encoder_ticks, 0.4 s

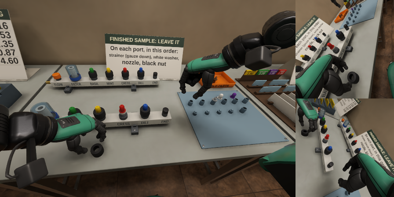R joints 69 104 -42 138 107 -61 4, 368 -259 172, 0 0 -100, 82 57 0, 13, tips 15 27 124, 15 66 126, 7 43 74, -10 40 66, -22 39 59. L joints 124 62 -121 141 76 -41 27, 351 67 52, -2 -2 -100, -54 84 -1, 37, tips 15 -21 124, 24 -73 125, 6 -73 125, -10 -40 66, -22 -40 59. Torso joints 220. Base. Head -19 36. Camera 150 -28 408, 67 -26 -69, -32 -95 5
2835,3234,1571,3619,3267,1360,2089,13,15,27,124,15,66,126,7,43,74,-10,40,66,-22,39,59,3462,2757,672,3655,2912,1587,2354,37,15,-21,124,24,-73,125,6,-73,125,-10,-40,66,-22,-40,59,220,0,0,2048,1833,2452

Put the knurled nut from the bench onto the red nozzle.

2835,3234,1571,3618,3267,1360,2088,13,15,27,124,15,66,126,7,44,74,-10,40,66,-22,40,59,3462,2751,662,3655,2897,1593,2366,38,15,-19,124,24,-75,125,6,-74,125,-10,-40,66,-21,-39,58,220,0,0,2048,1833,2452
